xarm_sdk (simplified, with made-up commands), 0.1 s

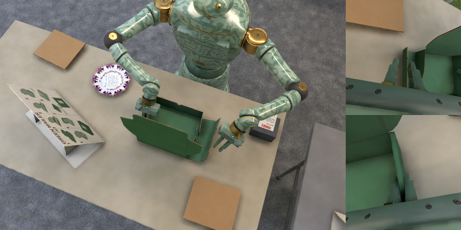R 652 -116 784, 56 3 -83, 5 -100 0, 8. L 660 267 885, 52 -32 -79, -14 -95 29, 22. Base. Camera 1118 224 2140, -38 -15 -91, -40 92 1
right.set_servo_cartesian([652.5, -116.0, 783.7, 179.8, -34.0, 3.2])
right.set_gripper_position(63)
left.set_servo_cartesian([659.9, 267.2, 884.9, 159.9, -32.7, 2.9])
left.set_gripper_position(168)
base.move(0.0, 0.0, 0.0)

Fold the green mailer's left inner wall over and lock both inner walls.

right.set_servo_cartesian([652.1, -115.3, 774.3, 180.6, -32.6, 3.1])
right.set_gripper_position(3)
left.set_servo_cartesian([653.4, 288.2, 844.2, 153.6, -33.0, 3.5])
base.move(-0.1, 0.0, 0.0)
